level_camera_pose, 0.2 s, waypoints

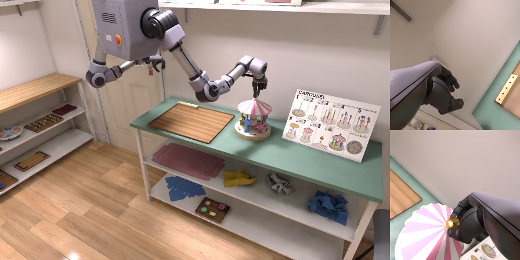R 330 630 1403, 0 100 -1, 36 1 93, 19, tips 14 30 124, 22 65 126, 5 62 124, -12 42 57, -28 39 52. L -260 581 1776, 17 93 34, -75 35 -56, 25, tips 15 -27 124, 22 -67 125, 5 -67 125, -11 -40 66, -27 -37 59. Base. Camera 885, -2 52 85, 100 4 0
R583658601500600499536501593019t500500500i500500500m500500500r500500500l500500500 L435645694517593534425535444025t500500500i500500500m500500500r500500500l500500500 B500500500

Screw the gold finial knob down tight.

R583658601500600499573500569004t503515496i499490497m500496498 Lt500501500m500499500
